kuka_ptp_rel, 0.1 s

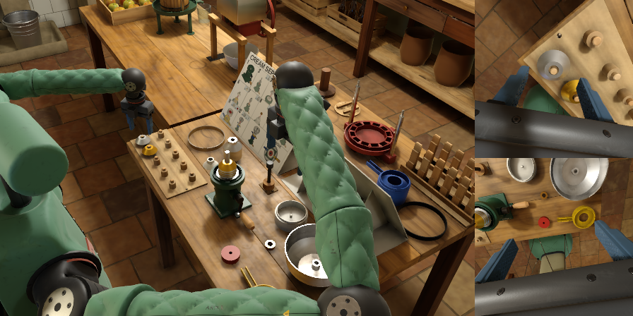R joints 120 47 -89 111 -62 104 -113, 634 -182 393, 0 0 -100, 0 -100 0, 110. L joints 121 92 -118 127 90 -92 70, 526 532 76, 0 0 -100, 58 -81 0, 69. Torso joints 465. Base. Camera 68 -828 1112, 42 64 -65, 84 -55 0

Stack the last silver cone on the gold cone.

L: PTP_REL {A1 -0.17, A2 -0.02, A3 -0.08, A4 0.04, A5 -0.13, A6 0.21, A7 0.05}
